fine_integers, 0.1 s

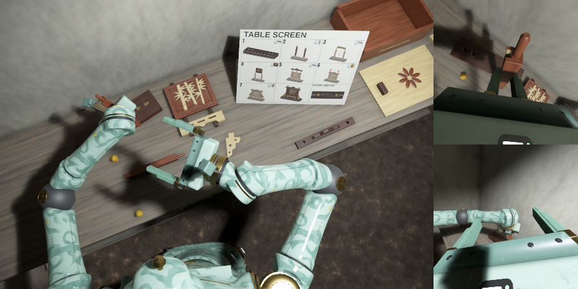R 438 -3 491, 50 86 -7, 80 -42 43, 110. L 643 171 233, 51 28 -81, 67 -72 17, 21. Base. Camera 233 -112 1212, 26 -2 -96, -10 -100 0
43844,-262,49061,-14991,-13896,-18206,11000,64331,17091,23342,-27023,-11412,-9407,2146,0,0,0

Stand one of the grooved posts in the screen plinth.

43824,-256,49070,-14975,-13905,-18207,11000,68892,15701,21851,-26282,-8388,-11495,43,0,-4,-1
